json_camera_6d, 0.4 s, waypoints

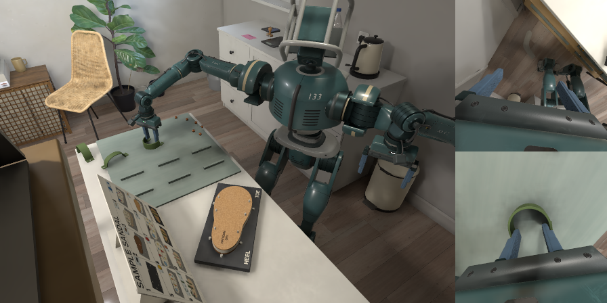R -363 -66 1409, 2 77 63, -90 -27 35, 44. L 464 74 881, 2 78 63, -83 -33 44, 110. Base. Camera 876, -2 -77 -63
{"right": {"position": [-0.363, -0.066, 1.409], "rotation": [-0.439, 0.576, -0.690, -0.898, -0.267, 0.349], "gripper": 0.044}, "left": {"position": [0.464, 0.074, 0.881], "rotation": [-0.551, 0.534, -0.642, -0.834, -0.334, 0.438], "gripper": 0.110}, "base": [0.000, 0.000, 0.000]}

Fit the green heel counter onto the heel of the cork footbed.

{"right": {"position": [-0.362, -0.057, 1.416], "rotation": [-0.439, 0.575, -0.690, -0.898, -0.267, 0.349], "gripper": 0.057}, "left": {"position": [0.464, 0.074, 0.881], "rotation": [-0.551, 0.534, -0.642, -0.834, -0.334, 0.438], "gripper": 0.110}, "base": [0.000, 0.000, 0.000]}
